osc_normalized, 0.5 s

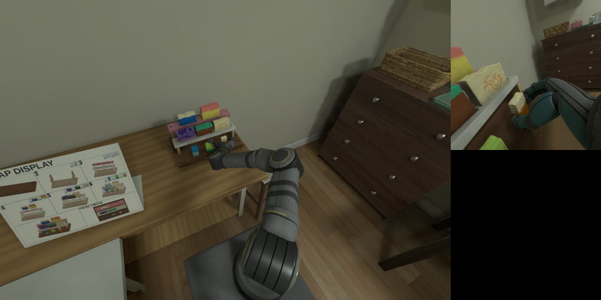R 645 -155 37, 88 -1 -48, -1 -100 1, 35, tips 13 16 105, 20 64 105, 6 63 106. Base. Camera 12 126 735, 61 -28 -74, -41 -91 0

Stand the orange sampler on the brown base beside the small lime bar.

[-0.063, -0.004, 0.122, 0.000, 0.000, 0.000, -0.05, -0.001, -0.009, 0.000, 0.000, 0.005, 0.000, -0.005, 0.012, 0.000, 0.000, 0.000, 0.000]
